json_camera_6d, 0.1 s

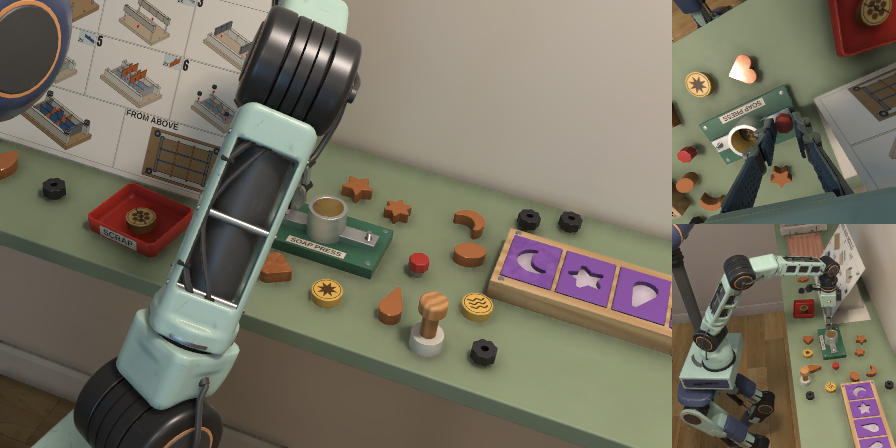R -68 -49 1326, -9 78 62, -86 -38 35, 27. Camera 1794, 9 -78 -62
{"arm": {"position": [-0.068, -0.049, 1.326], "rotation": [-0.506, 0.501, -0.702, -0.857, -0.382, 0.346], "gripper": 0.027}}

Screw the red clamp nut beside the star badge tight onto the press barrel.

{"arm": {"position": [-0.068, -0.048, 1.325], "rotation": [-0.860, 0.256, -0.442, -0.503, -0.577, 0.644], "gripper": 0.000}}
